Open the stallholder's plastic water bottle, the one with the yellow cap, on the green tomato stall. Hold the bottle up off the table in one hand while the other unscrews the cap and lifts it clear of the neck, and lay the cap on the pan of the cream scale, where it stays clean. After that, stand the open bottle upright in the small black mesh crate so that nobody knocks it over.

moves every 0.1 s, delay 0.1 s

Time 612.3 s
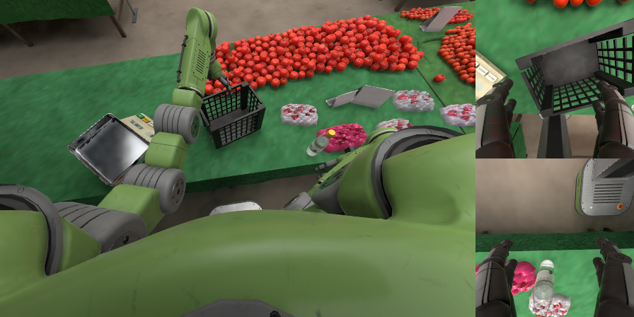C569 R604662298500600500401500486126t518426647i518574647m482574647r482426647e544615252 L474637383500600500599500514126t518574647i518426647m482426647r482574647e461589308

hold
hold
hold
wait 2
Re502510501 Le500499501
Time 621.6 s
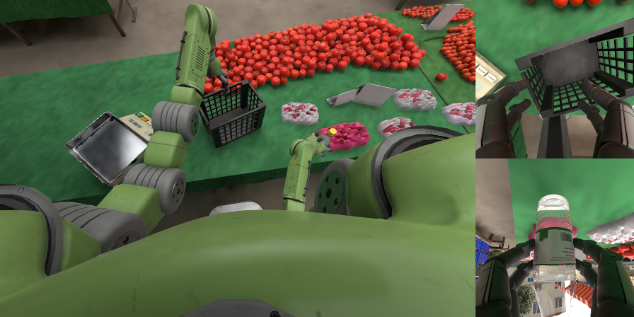C569 R607683341567560543446500584052t519466646i518533646m482532646r482466646e543640240 L474635383500600500599500514080t518548647i518452647m482452647r482548647e461588309

hold
R500498499
hold
R500497499
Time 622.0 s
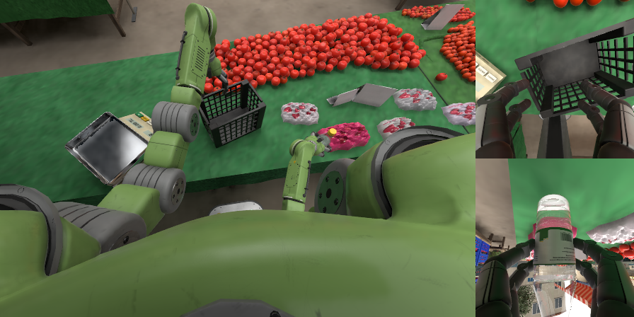C569 R607683341567560543446500584052t519466646i518533646m482532646r482466646e543640240 L474635383500600500599500514080t518548647i518452647m482452647r482548647e461588309

R499493499
R499487499
R498478500
R495470500501499500500
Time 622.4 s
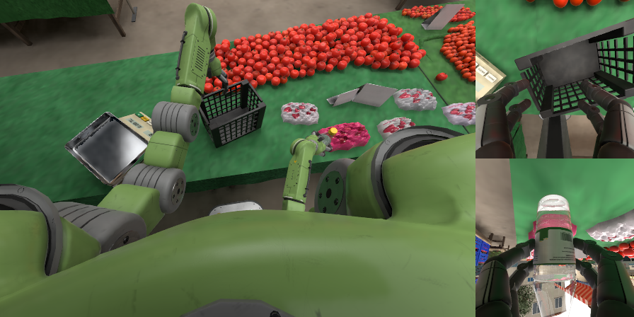C569 R607680341567560543446500584052t519466646i518533646m482532646r482466646e542640240 L474635383500600500599500514080t518548647i518452647m482452647r482548647e461588308

R488467505500496500500
R479469512500493499500 L500498498t500497500i500503500m500503500r500497500
R468474517500489499500 L504496496500502500500t500492500i500508500m500508500r500492500
R460479518500486500500 L510491494500505500500t500488500i500512500m500512500r500488500
